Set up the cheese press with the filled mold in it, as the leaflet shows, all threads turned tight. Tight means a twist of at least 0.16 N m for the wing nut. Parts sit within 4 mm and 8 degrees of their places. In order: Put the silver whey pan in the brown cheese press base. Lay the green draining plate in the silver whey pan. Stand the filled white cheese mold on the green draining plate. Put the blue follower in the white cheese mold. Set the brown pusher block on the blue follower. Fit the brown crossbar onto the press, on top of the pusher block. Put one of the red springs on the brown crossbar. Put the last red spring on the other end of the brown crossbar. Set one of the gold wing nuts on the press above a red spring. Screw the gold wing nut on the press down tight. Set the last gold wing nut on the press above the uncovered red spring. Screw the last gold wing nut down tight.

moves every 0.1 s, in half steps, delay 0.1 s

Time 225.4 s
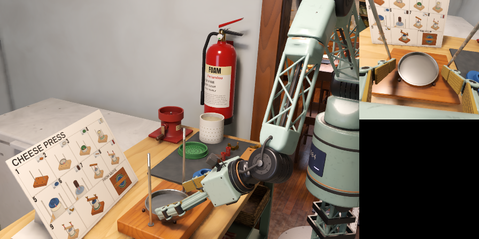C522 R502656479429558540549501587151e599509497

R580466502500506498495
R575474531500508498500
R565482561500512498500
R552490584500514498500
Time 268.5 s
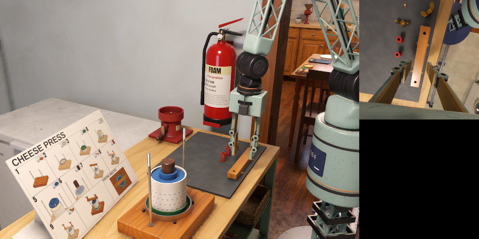C522 R565656561498600501590502456054e602460574

R504504508500502498500
hold
hold
hold
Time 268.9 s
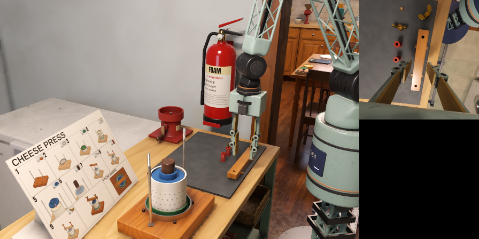C522 R566658563500600499588500453054e600461576

hold
R500510500
R500522500
R498532500
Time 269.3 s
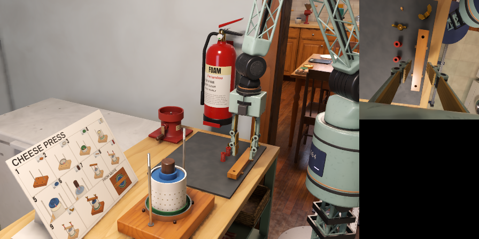C522 R566658563500600500588500453054e599461575

R500532500
R502524500
R500514500
R500506502
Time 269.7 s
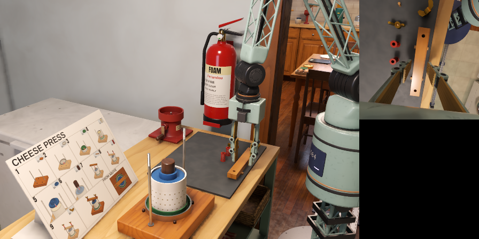C522 R566665563500600500588500453054e593466573

hold
R500500500
R500500498500500500460
R500500500500500500460
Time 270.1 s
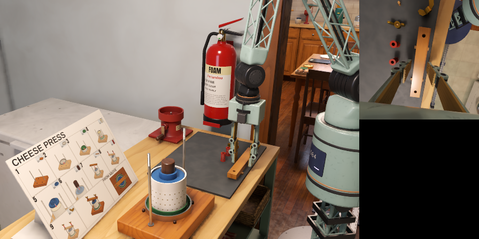C522 R566666563500600500588500453054e592466573

R500500500500500500460
hold
R500500500500500500460
R500500500500500500490
